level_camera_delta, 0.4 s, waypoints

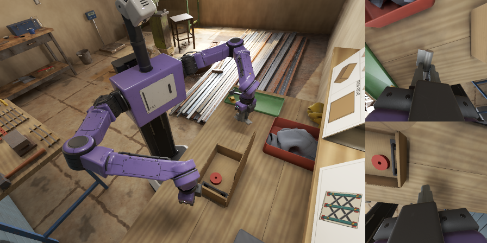R -54 678 249, 0 100 0, -23 0 -97, 0. L 245 686 666, 1 100 1, -88 1 -47, 17. Base. Camera 815, -9 71 70, 99 13 0

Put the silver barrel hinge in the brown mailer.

R499500500500500500501 L410501350499443500483
